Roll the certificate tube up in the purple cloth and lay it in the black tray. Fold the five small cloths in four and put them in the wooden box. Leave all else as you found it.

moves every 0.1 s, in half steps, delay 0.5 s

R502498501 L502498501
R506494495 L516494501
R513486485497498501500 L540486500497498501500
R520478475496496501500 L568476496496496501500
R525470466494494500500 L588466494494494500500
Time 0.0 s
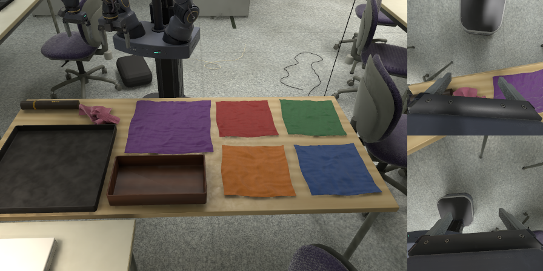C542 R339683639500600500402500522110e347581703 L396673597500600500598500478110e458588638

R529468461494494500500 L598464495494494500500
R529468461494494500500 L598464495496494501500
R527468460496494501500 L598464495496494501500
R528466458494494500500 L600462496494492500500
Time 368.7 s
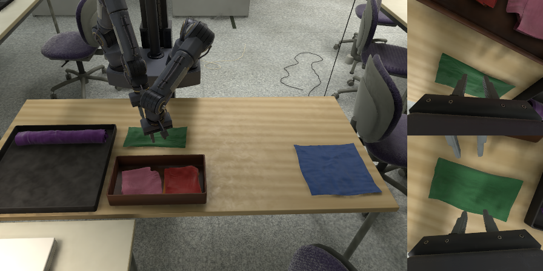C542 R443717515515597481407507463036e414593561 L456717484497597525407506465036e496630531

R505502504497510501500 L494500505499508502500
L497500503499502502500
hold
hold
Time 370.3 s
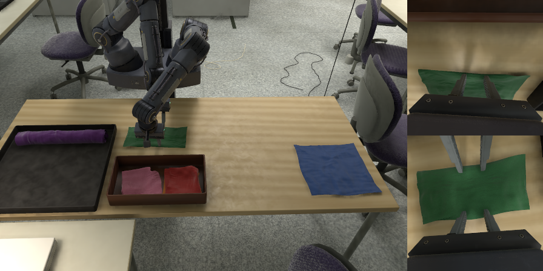C542 R450729516499596471400500503040e442605571 L449729489500595530400500502040e491638528

L499504502500500500500
hold
hold
R497504501
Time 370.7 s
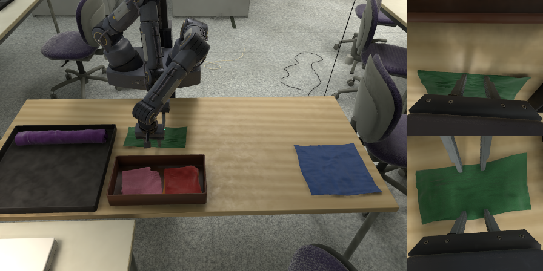C542 R450730516499596471400500503040e442605571 L449730489500595530400500502040e491639528

R497502501500500500490 L499504502500500500490
R497502501500500500490 L499504502500500500490
hold
hold
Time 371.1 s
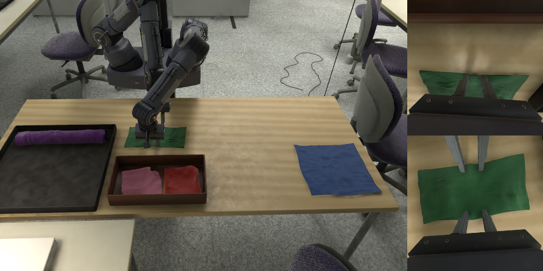C542 R450730516499596470400500503031e442605571 L449730489501595530400500503030e491639528

R497504501500500500492 L499504504500500500492
hold
hold
R497504501500500500504
hold
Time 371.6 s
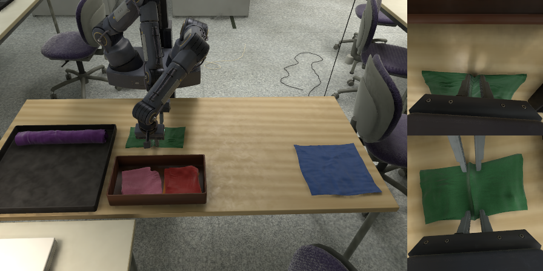C542 R450730516500596470400500503021e442605571 L450730489501595530400500503021e491639528

hold
R499504502502500501494 L499504504500500500493
R499504502502500501494 L497504503500500500493
R497502501499500502493 L499504502500500500493
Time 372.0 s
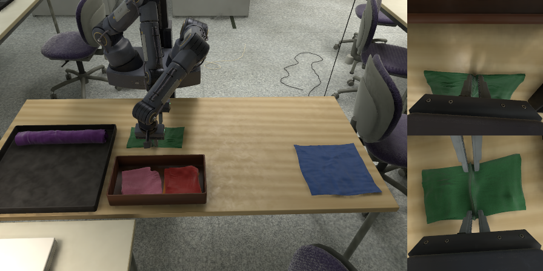C542 R450730516500595470400500503013e442605571 L450730489501595530400500503013e491639528

R497502501499500502493
R497504503500500500493 L499504504
hold
hold
hold
